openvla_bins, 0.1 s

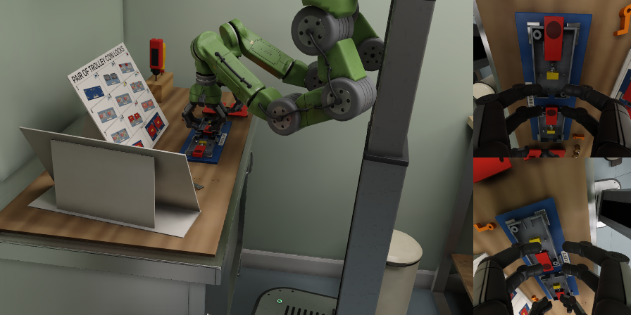R -44 -147 1656, -13 96 26, 92 22 -32, 28, tips 18 -22 130, 18 22 130, -18 22 130, -18 -22 130. L -96 -87 1530, -6 86 51, -99 -11 8, 28, tips 18 22 131, 18 -22 131, -18 -22 130, -18 22 130. Base. Camera 621, 6 -91 -41

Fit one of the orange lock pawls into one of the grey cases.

128 128 128 128 128 128 57 128 128 128 128 128 128 128 128 128 128 128 128 128 128 128 128 128 128 58 128 128 128 128 128 128 128 128 128 128 128 128 128 128 128
